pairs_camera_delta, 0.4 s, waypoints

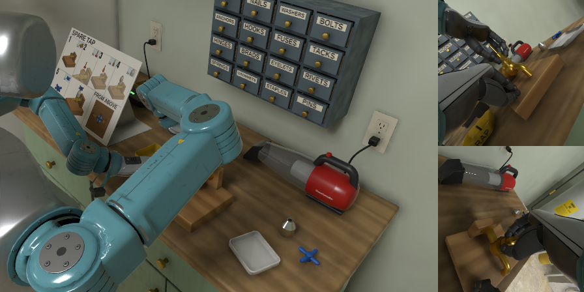R -66 50 971, -10 83 55, 96 22 -15, 17, tips 17 31 124, 24 63 125, 6 64 124. L -163 114 1008, 35 67 65, -86 50 -5, 0, tips 16 -48 121, 25 -50 126, 6 -51 125. Base. Camera 713, 11 -83 -55

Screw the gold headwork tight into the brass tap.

R: position x=+1 y=+2 z=+0 rotation rx=-0.6 ry=+1.3 rz=+1.2 grip=+6 thumb thumb_x=+0 thumb_y=-3 thumb_z=+0 index index_x=+0 index_y=+3 index_z=+0 middle middle_x=+0 middle_y=+3 middle_z=+0 | L: position x=-2 y=+6 z=+5 rotation rx=-0.5 ry=-0.7 rz=+0.6 thumb thumb_x=+1 thumb_y=-9 thumb_z=-4 index index_x=-4 index_y=+9 index_z=-4 middle middle_x=-1 middle_y=+10 middle_z=-4 | base forward=+0 left=+0 turn_left=+0.0
